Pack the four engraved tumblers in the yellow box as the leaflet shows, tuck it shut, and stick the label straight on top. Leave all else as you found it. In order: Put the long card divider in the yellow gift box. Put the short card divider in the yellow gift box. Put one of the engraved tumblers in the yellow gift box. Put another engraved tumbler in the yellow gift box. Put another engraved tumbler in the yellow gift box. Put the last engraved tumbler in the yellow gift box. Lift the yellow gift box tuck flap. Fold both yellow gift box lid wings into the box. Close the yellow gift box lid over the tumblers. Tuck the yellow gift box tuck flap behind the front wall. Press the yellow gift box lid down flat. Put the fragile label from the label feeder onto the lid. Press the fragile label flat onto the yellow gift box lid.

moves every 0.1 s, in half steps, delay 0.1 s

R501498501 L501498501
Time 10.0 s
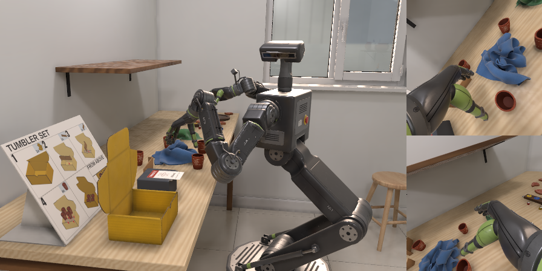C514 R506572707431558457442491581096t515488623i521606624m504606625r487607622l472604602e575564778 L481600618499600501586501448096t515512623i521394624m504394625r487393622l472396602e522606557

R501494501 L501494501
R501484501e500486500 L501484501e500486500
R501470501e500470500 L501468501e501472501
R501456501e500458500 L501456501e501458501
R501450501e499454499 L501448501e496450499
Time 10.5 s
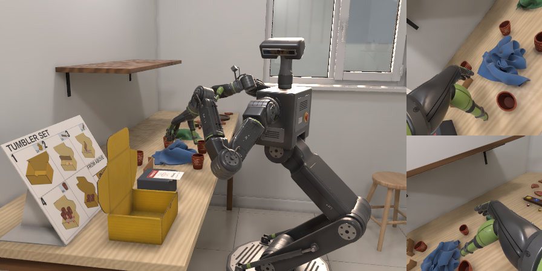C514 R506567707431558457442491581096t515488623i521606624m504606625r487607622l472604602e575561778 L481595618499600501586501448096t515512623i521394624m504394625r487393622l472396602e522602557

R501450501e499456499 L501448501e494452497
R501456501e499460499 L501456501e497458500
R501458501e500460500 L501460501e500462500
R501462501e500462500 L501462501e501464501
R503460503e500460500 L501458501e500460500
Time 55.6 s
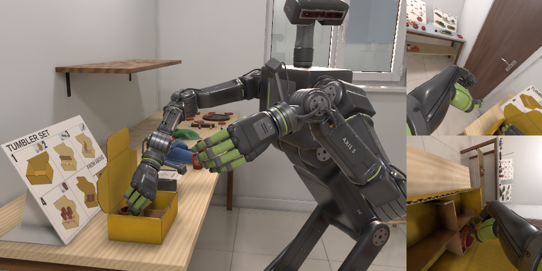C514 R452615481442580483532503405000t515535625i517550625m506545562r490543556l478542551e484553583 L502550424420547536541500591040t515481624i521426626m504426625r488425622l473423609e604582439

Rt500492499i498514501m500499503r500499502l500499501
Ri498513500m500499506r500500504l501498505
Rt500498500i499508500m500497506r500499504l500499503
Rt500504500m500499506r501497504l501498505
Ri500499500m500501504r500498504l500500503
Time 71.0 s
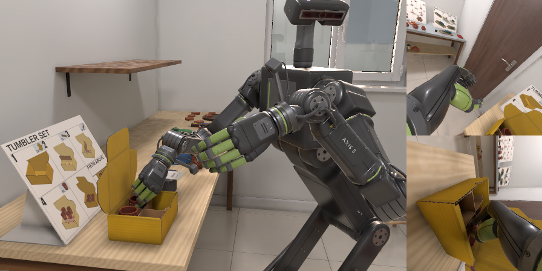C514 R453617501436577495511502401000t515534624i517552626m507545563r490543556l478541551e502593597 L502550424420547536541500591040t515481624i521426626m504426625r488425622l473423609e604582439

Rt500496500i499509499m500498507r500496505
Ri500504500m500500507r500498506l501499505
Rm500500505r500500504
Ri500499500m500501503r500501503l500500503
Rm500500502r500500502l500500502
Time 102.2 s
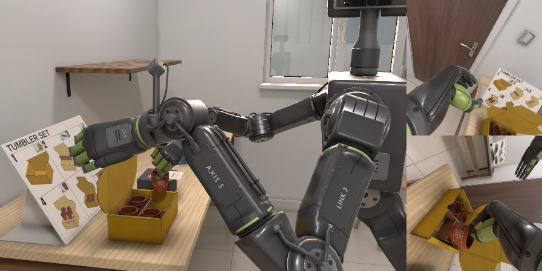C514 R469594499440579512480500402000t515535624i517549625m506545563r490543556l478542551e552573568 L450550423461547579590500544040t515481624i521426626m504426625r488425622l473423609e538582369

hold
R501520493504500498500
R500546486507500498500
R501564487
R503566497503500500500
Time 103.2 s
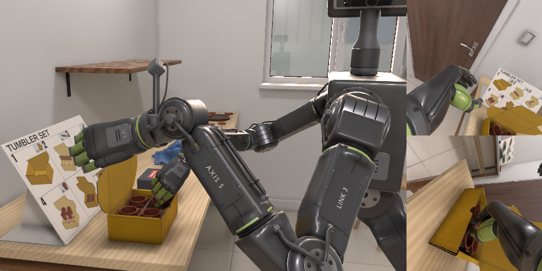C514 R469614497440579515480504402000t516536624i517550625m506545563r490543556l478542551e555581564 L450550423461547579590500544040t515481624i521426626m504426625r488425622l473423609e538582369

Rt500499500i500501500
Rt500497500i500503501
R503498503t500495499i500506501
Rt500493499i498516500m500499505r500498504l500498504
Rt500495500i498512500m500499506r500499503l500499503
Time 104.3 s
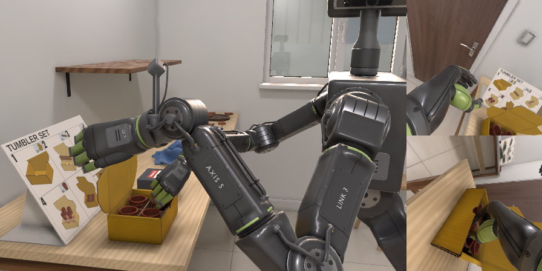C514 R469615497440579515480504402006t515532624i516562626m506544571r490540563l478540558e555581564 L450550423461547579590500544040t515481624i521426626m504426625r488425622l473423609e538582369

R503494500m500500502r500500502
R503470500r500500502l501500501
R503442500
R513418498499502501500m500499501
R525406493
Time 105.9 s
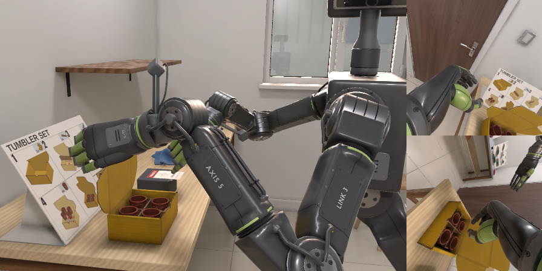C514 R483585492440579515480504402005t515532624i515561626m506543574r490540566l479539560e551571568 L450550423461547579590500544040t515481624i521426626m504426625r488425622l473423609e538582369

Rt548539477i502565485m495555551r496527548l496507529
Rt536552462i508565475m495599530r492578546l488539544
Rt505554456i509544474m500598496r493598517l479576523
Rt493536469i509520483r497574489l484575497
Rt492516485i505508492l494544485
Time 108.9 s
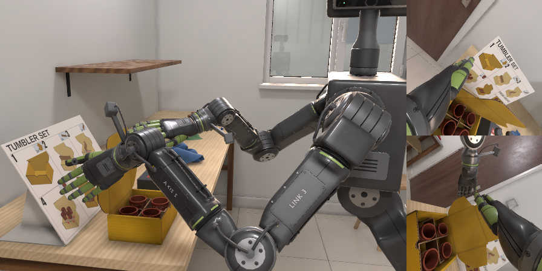C514 R468577492440579508433455441030t556603574i527644597m504654602r483644598l460623585e554586555 L436574469476526594582453534030t555396575i527356597m504347602r483355597l460380588e523594403

R483488501476526505500
R482490502476526505500
R482492502476526505500e498508468
R480492501478526506500e494500478
R479496499476526505500e493502472
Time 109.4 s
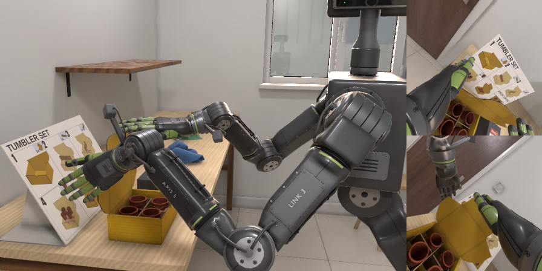C514 R463574492438578505424442471030t556603574i527644597m504654602r483644598l460623585e554591545 L435575470476526594581452533030t556396574i527356597m504347602r483355597l460380588e523594404

R479498499477526504500e492500471
R480498501477524504500e491494478 L503496500
R483498501480522503500e488490486
R492498500489514503500e491492492
hold
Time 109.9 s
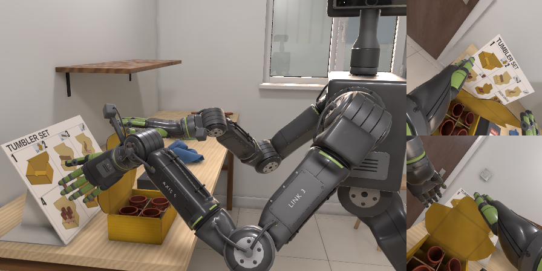C514 R456574491436577503423436502030t556603574i527644597m504654602r483644598l460623585e552590539 L435574470476526594581452533030t556396574i527356597m504347602r483355597l460380588e523594404

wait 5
R503498503
hold
hold
hold
R496512502499500501500e496494510
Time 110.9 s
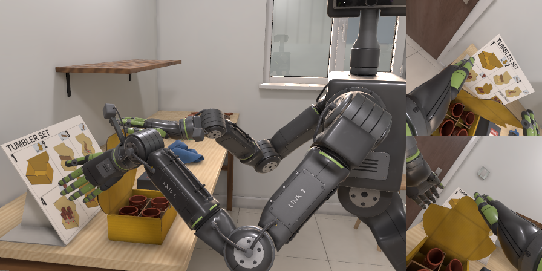C514 R456574491436577504424436504030t556603574i527644597m504654602r483644598l460623585e551590539 L435574470476526594581452533030t556396574i527356597m504347602r483355597l460380588e523594403

R487526502e495492517
R492532503e500498511
R503530500e507508504
R511526500
R517528499i500499501m500497503
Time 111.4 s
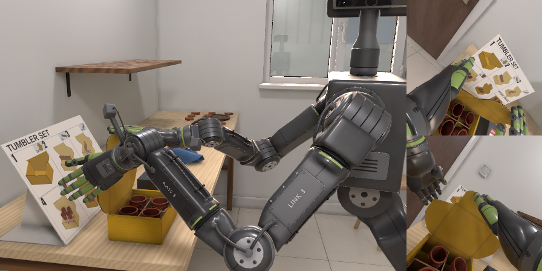C514 R454580491435576504425434505032t556603574i527645595m504655600r483646596l460623585e552590541 L435574470476526594581452533030t556396574i527356597m504347602r483355597l460380588e523594403

R517530499i500498503m500496504
R517532499m500496504r500498503
R521530501m500497503
R527528501i500494508r500496505
R534526499i500492510m500495506
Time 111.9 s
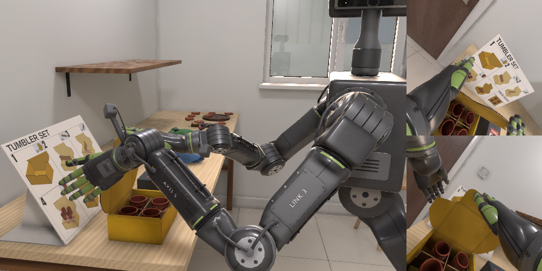C514 R460582490432574504427432504034t556603574i527649590m504657597r482650591l460623585e556594542 L436574470476526594581452533030t556396574i527356597m504347602r483355597l460380588e523594404

R537526499i500491511r500495507
R532536498i500490511m500494507r500492510
R525548499i500490511m500496505r500493508e520514505
R518560501i501491510m501496505r500493509
R511558502498502487500m501496505r500492509
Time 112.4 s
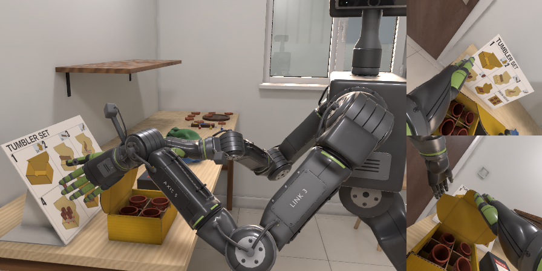C514 R468588489433574504426433504030t556603574i527644596m504653602r482645597l460623585e561598543 L436574470476526594581452533030t556396574i527356597m504347602r483355597l460380588e523594404

R513538504499500480500i500493508m500500501
R517522505499500472500m500502498r500495505
R517512505497500465500i499496504
R513504504497500462500i499499501
R507498504497500462500i499501499r499500500
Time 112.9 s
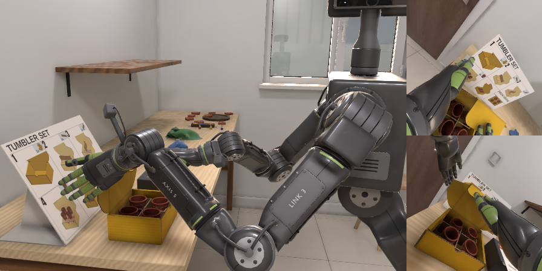C514 R472596489450587503414450505027t556603574i528638603m505653602r483641602l460623585e562599542 L435574470476526594581452533030t556396574i527356597m504347602r483355597l460380588e523594404

R503494503498502468500r498500499
R510486501500502492500i500504495r498500499e486488498
R517474499501500517500i500505495m499497504r499499500
R510456504499500521500m499497504r499501499
R496440510498500514500
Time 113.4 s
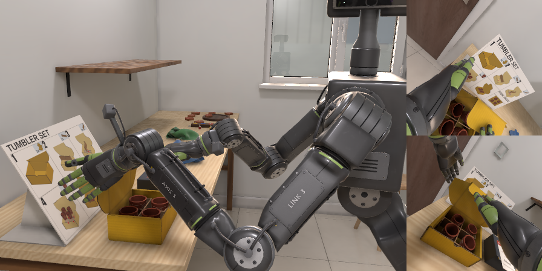C514 R475592489457590503410457505030t556603574i527643598m505654602r482642600l460623585e558596541 L435575470476526594581452533030t556396574i527356597m504347602r483355597l460380588e523594404

R494438536495502506500i500500499m500500499r500501499
R498446558492504500500i500501498m500500499r501502498
R492456558481506496500i500500499m500501499e489478539
R484464543470510494500e484470534
R478470532467512494500e484470526
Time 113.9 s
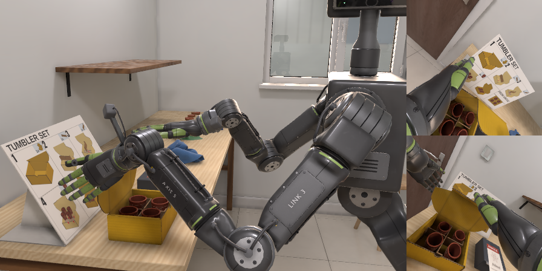C514 R472578500455589494411456514030t556603574i527644596m504654602r482644598l460623585e556592547 L435575470476526594581452533030t556396574i527356597m504347602r483355597l460380588e523594404

R478474526467512494500e485474522
R478480526466512493500e488478522
R480482525466512493500e492478523
R480488525464512494500e495482523
R480492522466512495500e499486521
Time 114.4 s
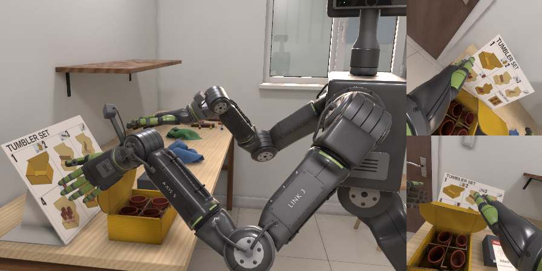C514 R466573506459586471412470536030t556603574i527643596m504654602r482645598l460623585e552585554 L435574470476526594581452534030t556396574i527356597m504347602r483355597l460380588e523594403

R481498520467512494500e501488520
R484500518467512494500e503490520
R484504518464512494500e505494521
R482502519464512494500e505494518
R484502520467510494500e504502507
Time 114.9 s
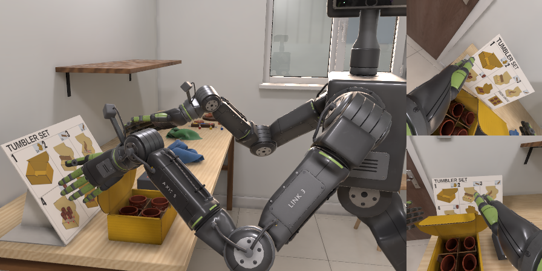C514 R460573510459576449416490553030t556603574i527643596m504654602r482645598l460623585e553582560 L435575470476526594581452534030t556396574i527356597m504347602r483355597l460380588e523594403

R484502520467510494500e507508498
R484506518466512495500e506506503
R481506518466512495500e505498510
R482506519466512493500e503502503
R481502520466512493500e501506493
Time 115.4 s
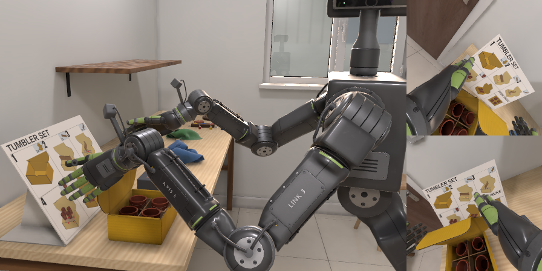C514 R454574514456559432422513561030t556603574i527643596m504654602r482645598l460623585e554583562 L435574470476526594581452534030t556396574i527356597m504347602r483355597l460380588e523594403

R479506519466510493500e501508490
R479506519467510494500e501502499
R479506519466512495500e500496506
R478504521466512495500e499498501
R479504519467510494500e497500494
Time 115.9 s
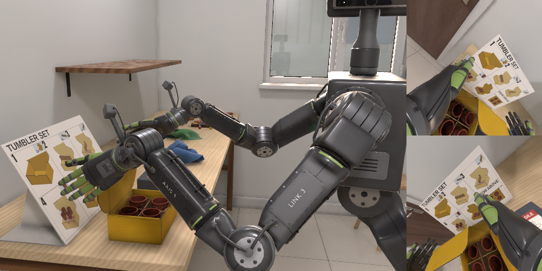C514 R448575519452538421430537561030t556603574i527643596m504654602r482645598l460623585e555583561 L435574470476526594581452534030t556396574i527356597m504347602r483355597l460380588e523594403

R482504516471510492500e496498496
R490500510484506496500e497496500
R499498504494502500500e499498501
hold
hold
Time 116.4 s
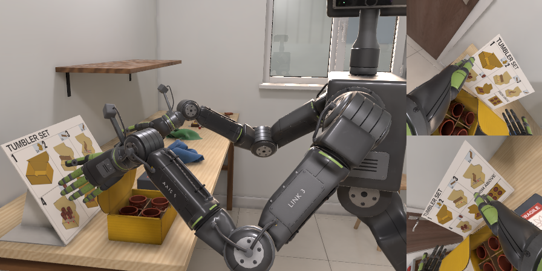C514 R444576521448526418435550557030t556603574i527643596m504654602r482645598l460623585e554583561 L435574470476526594581452533030t556396574i527356597m504347602r483355597l460380588e523594403

R498496482501500499500e491490497 L501498520500498497500
R495498465503502500500e486484498 L500500538498496496500
R500498465502502504500e494496495 L507500537500496500500
R510498474503500508500 L518498525502498507500
R520498478502500510500 L526498516502500510500l500498497
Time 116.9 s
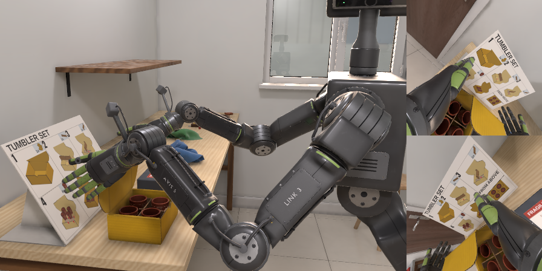C514 R443576515447526419434548558030t556603574i527643596m504654602r482645598l460623585e553582560 L436575476474526593580452535030t556396574i527356597m504347602r483355597l460379588e522595408

R528500482502500510500 L529498513502500510500l500498497
R533500482499500510500 L536500512503500508500
R536502482499498510500l500497503 L541502511505502510500l499499498
R540502477497498509500 L546502513506502508500l499500499
R543504475496500507500l500497504 L549504515504500507500l499500499
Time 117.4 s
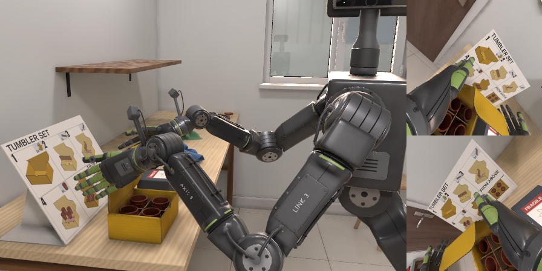C514 R451576512445524420431540560030t556603574i527643596m504654602r482645598l460624583e559588561 L444576477472524593584460535030t556396574i527356597m504347602r483355597l461376585e528600406

R543506469497500506500 L549506521504500504500l499500498
R537508463497500506500l500497503e521524489 L548508528l499500498
R528508455 L541506535504500501500l498500497
R520506453 L531504540503498503500l498499496
R510504457497504503500l500498502e496512475 L521504539503494503500l498499496e512514531
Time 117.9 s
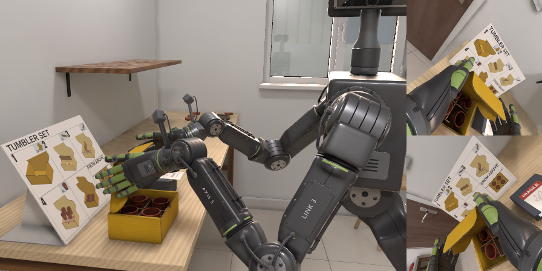C514 R460578503444521420429537560030t556603574i527643596m504654602r482645598l461621586e565594559 L455577484471521593586462535030t556396574i527356597m504347602r483355597l460377585e536605408

R507504463497510506500e498508482 L518504533504492504500l499501498
R517516473499508516500e522524485 L523514519505494515500r500500501l499500499
R529528481501502528500e552542486 L531526507507496528500
R538536486503498535500l499498503 L537536502508498535500l499501502
R539540487501498537500m500501499r498497503 L538540500508500535500r499502502
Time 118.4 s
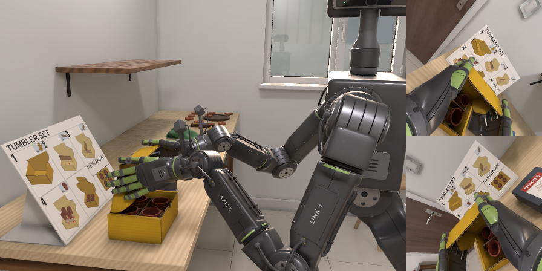C514 R464582497436514424428525565030t556603574i527643596m504654602r484647595l461622586e569600554 L461581488463513592588474539030t556396574i527356597m504347602r483353596l459375579e546611412

R535546489501498537500m500499500r498497504l498499502 L535544500508502535500l500502503
R531546490501496537500l498500500 L531544499510502536500t499500500r498502502l500502504
R528546491500496535500r497497504l498498502 L530544500508502535500r497502502
R525542491501498531500r497495506l498499500 L527540501508502529500r497503503l499502504
R517528491499498518500 L517526502506502517500i500499499
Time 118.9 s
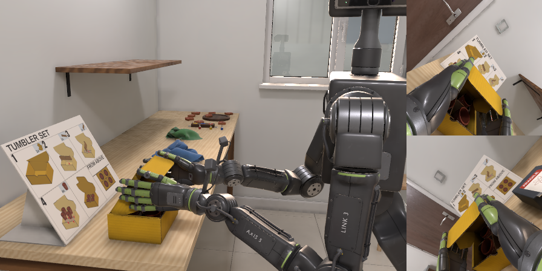C514 R472592495435495424424496565030t556603574i527643596m504653602r483648594l460621588e589613543 L469591487462496592592504538030t555396574i527356597m504347602r483353595l460375581e569616411

Lt498500501r498504504l499502503
Rr498494507l499501498 L502502504t500500501i500501500l499503504
R501502496r498493507l500502497 Li500501500l499503504
Rr498493508 Lt499499500r498504504l500504505
Rl500502496 Lt499499500i500499500r499504505
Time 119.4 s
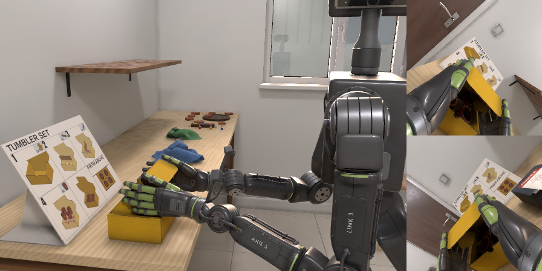C514 R474594495435492424425491565030t556603574i527643596m504653602r482647595l460621588e594615535 L471593487462492592592508538030t556396575i527357596m504347602r482354596l459376584e574616413

Rr498493508l500502496 Lt500500499i500500501
R500500494499496499500l500502496 Lt499499500r499504505
Rr498493507l500501496 Lt495498500r499505505
R501502496499494499500l500501496 L502502504500504500500r499505506
R507504501507488498500r498492508l500499499 L504508498493514502500t501501500
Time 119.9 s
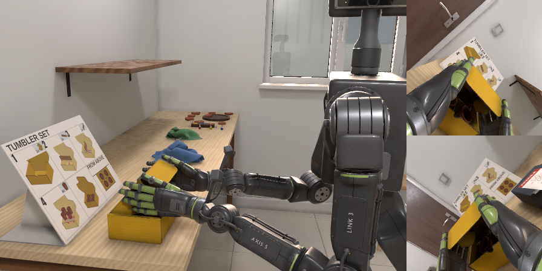C514 R474594495435493424425491565030t556603574i527643596m504653602r482647595l460623585e594615536 L471593487462492592592508538029t554395574i527356597m504347602r482354596l460378586e574616413

R511508505517480497500r498491509l500501497 L507512493484524502500t502501500
R515510511524476495500 L507516490479528502500
R516512512525474493500r498491510l501500500 L507516490477528501500r499506506l500501501
R517512514525474493500r499491509l500500502 L508516488477530501500i499500500r498506506
R516512515525474493500r500491510 L508516488476530502500
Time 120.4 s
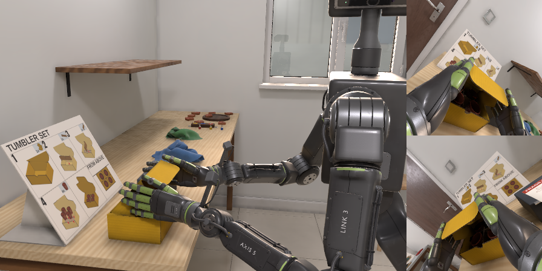C514 R477597498449510415415483549030t556603574i527643596m504653602r481646596l460623582e590608559 L473597484480508598597516519030t556396574i527356596m504346602r483354596l460379587e562610393

R515512514525478493500l500498503 L508518488473526502500l500499499
R516512512528480493500l500499502 L509516487470524502500i500501500r497507507l500498498
R516512512530480495500l500500501 L509514487469522504500m500501501
R516512512530480495500r501493507 L509514484469522504500
R516512512530482495500r502493506 L512514484468522502500r498506507
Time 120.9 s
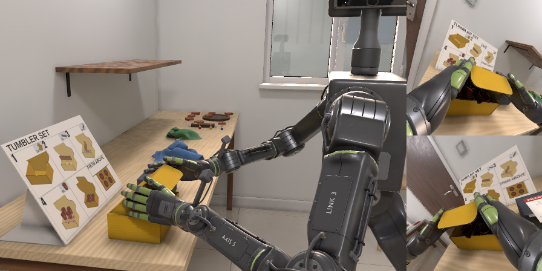C514 R481602502465535413407477529030t556603574i527643596m504653602r481643600l460623585e582589581 L475602480497533594597523495030t556396574i527357596m504347602r482355597l460377585e545592373

R516514509530486495500 L514516485469516504500i500500501r499506507
R514522500525498499500r502495504e482464516 L514522494475504507500
R512522493519508504500 L514524502482494508500i500500501r501504504
R504500498 L506502500490494505500r502504504
R496472513504502501500r502499501 L494474492
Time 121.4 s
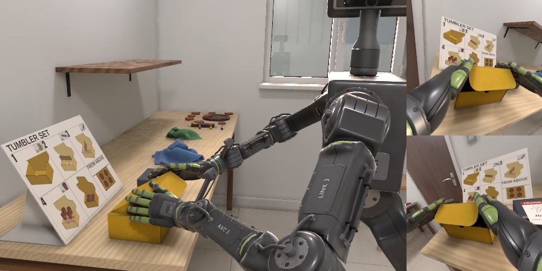C514 R485607503467554422406473521030t556603574i527643596m504653602r482639603l460623585e577577588 L478608477498553585595526486030t556396574i527356597m505346601r480359602l460377585e539581367

R494456527r502501500 L487458479r502502502
R498454534500500500500r500504496 L488454469500500500500r501495495
R504456534r499506495 L490456466r501494494
R504462531r499505495 L495460470r500495494
R505478518 L498478484r500498497
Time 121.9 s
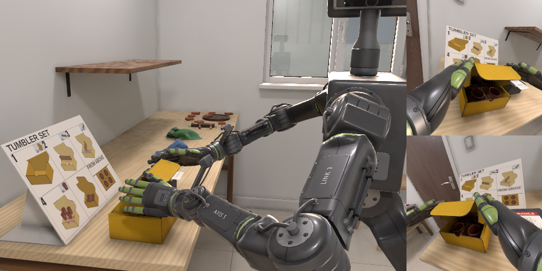C514 R484597510467554423406473522030t556603574i527643596m504653602r483643600l460623585e578568593 L474597470497554584595526486030t556396574i527356597m504347602r483356599l460377585e537571362

L501492496
R501498501r500501499
hold
hold
hold
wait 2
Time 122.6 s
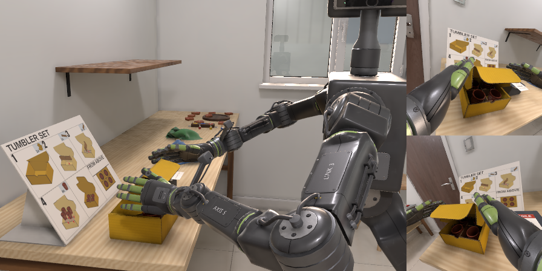C514 R484595512467554423406473521030t556603574i527643596m504653602r482645597l460623585e578565595 L474596469497554584595527486030t556396574i527356597m504347602r482355597l460377585e537568360

R508486494510496498500 L499494507491506497500
R515472490520492497500 L496490510484512493500
R518468489523490496500 L492486509481514494500
R519470488524490495500 L492488506481514494500
R519470488524490495500e472406498 L495488506481516494500
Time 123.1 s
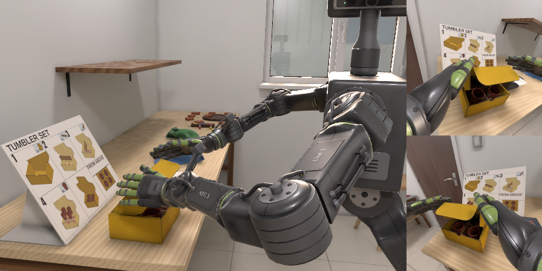C514 R487591510473565429404473512030t556603574i527643596m504653602r482645597l460623585e575554596 L473594471506563578595520476030t556396574i527356597m504347602r482355597l460377585e530558361

R521470487525490496500 L493486507480516492500e464448518
R523470481530488495500 L490484510476518491500
R522474477534486493500 L491484513473522488500
R520482475535484492500 L492482514473522488500
R520488475534484490500 L492484514473522488500
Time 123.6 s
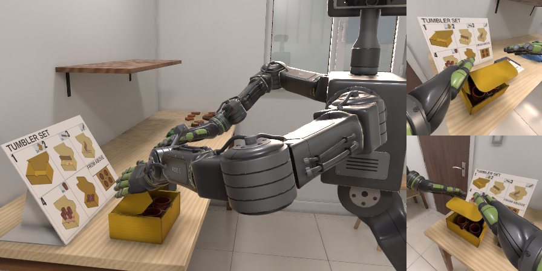C514 R492584506484583447403478495030t556603574i527643596m504653602r482645597l460623585e567528593 L470592472524576560590505457030t556396574i527356597m504347602r482355597l460377585e519545367

R520490472534484490500 L492482514474522490500
R522494471535484492500 L492484514474522490500
R523498472535484492500 L492484514474522490500
R526500472535484492500e480418413 L491484516473522488500
R529500472535486492500e483444424 L491484516471522490500e460474566
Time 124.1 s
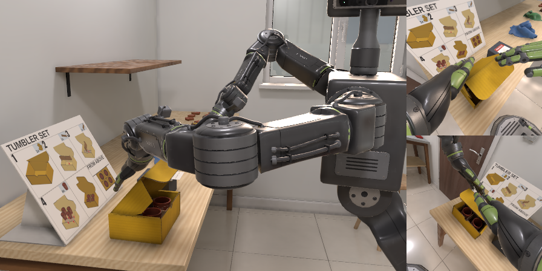C514 R498584499498597475403491475030t556603574i527643596m504653602r482645597l460623585e558501575 L468589475543584533579483441030t556396574i527356597m504347602r482355597l460377585e509541379

R530502474532486492500e484468438 L492486517473522491500
R530502474531486493500e483480445 L492486517473522491500
R525500477525488493500e483488457 L491486516473522488500
R515500487 L492486514474520490500
R504500498503498500500 L496490513480516492500
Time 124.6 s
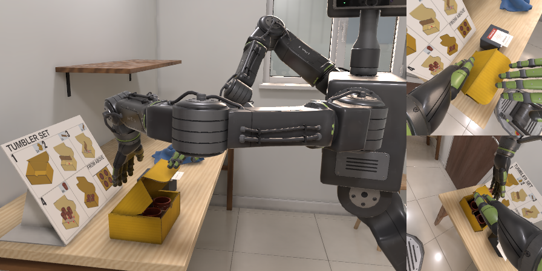C514 R505585493506600502407507464030t556603574i527643596m504653602r482645597l460623585e554492559 L466585478556583501563459434030t556396574i527356597m504347602r482355597l460377585e500535398

L500494508
R504498501500500500500 L503496503497502500500
hold
hold
hold
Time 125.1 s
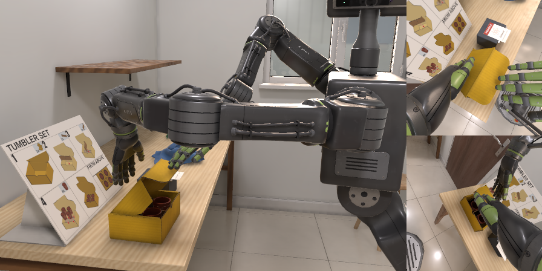C514 R505585493506600502407507463030t556603574i527643596m504653602r482645597l460623585e554491558 L466585479557581492558453433030t556396574i527356597m504347602r482355597l460377585e498533406

R497506503e493514507 L504506501
R496512504e489524512 L508514500
R495514506500498500500e488528513 L513516498
R494514503e486528515 L513516498
R501522501e482538516 L511516500500500506500
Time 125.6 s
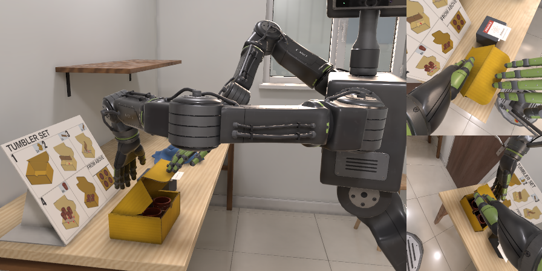C514 R504588494507600503408507463030t556603574i527643596m504653602r482645597l460623585e552495560 L467588478557582493558453434030t556396574i527356597m504347602r482355597l460377585e498534405

R507532501e479548519 L508516500500500508500
R508538500m500501500e481546512 L508514500502500510500
R504538501 L511514500502500510500
R499534501m500499502 L513516498503500508500
R492530503r500501499 L513516498502500507500
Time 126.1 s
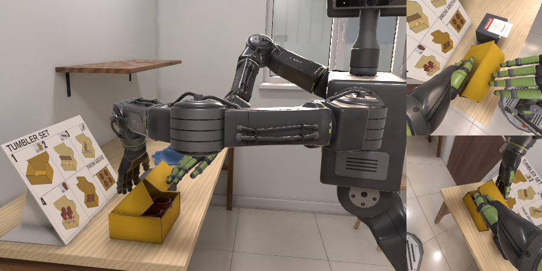C514 R504597494506600502408507463031t556603574i527643596m504655600r482645597l460623585e547506563 L469593478551586494562459433030t556396574i527356597m504347602r482355597l460377585e499535401

R487528505r500501499 L511516500502500507500i500501500
R485522505e490530505 L511516500500500506500i500501500
R486512503r499499500e493528507 L511514500500500506500
R487506505r499500499e496520507 L510512498499500504500i500501501
Rr499500499e499510504
